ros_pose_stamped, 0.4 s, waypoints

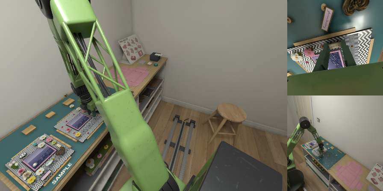R 653 -60 23, 0 0 -100, -96 -29 0, 33. Base. Camera -3 131 671, 52 -58 -63, -74 -67 0
pose: {position: {x: 0.6533, y: -0.0599, z: 0.0227}, orientation: {x: -0.803, y: 0.596, z: -0.001, w: 0.001}}
gripper: {position: 0.0329}
base: {forward: 0.0000, left: 0.0000, turn_left: 0.000}

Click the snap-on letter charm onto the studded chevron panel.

pose: {position: {x: 0.6534, y: -0.0597, z: 0.0228}, orientation: {x: -0.803, y: 0.596, z: 0.000, w: 0.000}}
gripper: {position: 0.0430}
base: {forward: 0.0000, left: 0.0001, turn_left: 0.000}
